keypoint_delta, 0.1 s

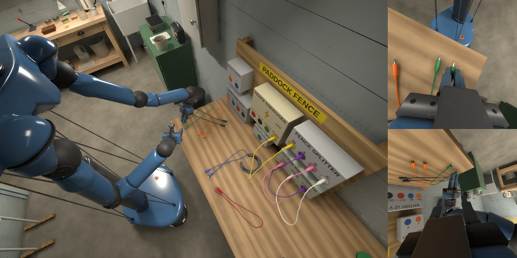R -226 839 554, 9 57 82, -99 1 10, 42. L -222 987 735, -36 87 -32, -66 1 76, 11. Base. Camera 1024, -13 83 55, 99 15 0

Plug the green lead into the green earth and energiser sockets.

R500500500 L506480526514490456507490479 B500500500
